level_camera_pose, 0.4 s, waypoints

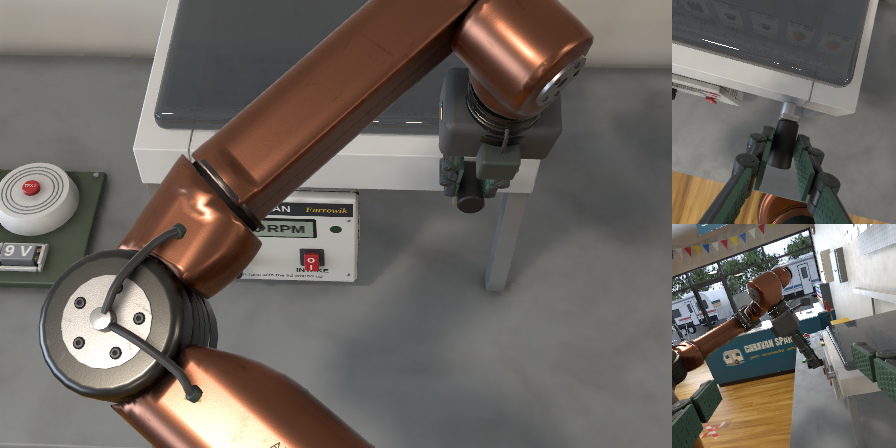R 473 527 551, -99 7 -9, -9 2 100, 138. L 131 693 578, -1 95 32, 100 2 -4, 26. Camera 1010, -1 80 60, 100 1 0
R618632388401507491491502600138 L533673395499595532600502496026

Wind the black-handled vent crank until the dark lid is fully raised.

L539674394499595533600502496019
